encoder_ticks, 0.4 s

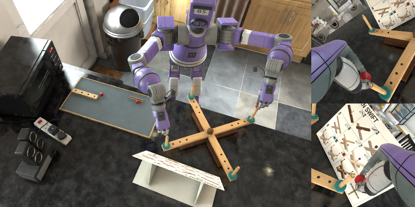R joints 118 35 -74 61 76 -74 14, 679 -217 225, -2 0 -100, 98 20 -2, 7, tips 15 32 124, 16 63 125, 6 45 63, -11 43 56. L joints 135 66 -95 101 87 -70 26, 539 287 229, 0 0 -100, -98 21 0, 7, tips 15 -31 124, 15 -62 126, 7 -45 62, -10 -43 56. Torso joints 461. Base. Camera 1283 -277 1345, -57 2 -82, 2 100 1
3395,2443,1208,2742,2915,1203,2211,7,15,32,124,16,63,125,6,45,63,-11,43,56,3584,2799,971,3200,3036,1255,2338,7,15,-31,124,15,-62,126,7,-45,62,-10,-43,56,461,0,0,2048

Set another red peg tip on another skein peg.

3389,2398,1210,2657,2909,1226,2167,0,17,46,120,18,50,121,6,45,63,-11,43,56,3564,2826,973,3183,3040,1265,2291,0,16,-46,120,17,-46,120,7,-45,62,-10,-43,56,461,0,0,2048
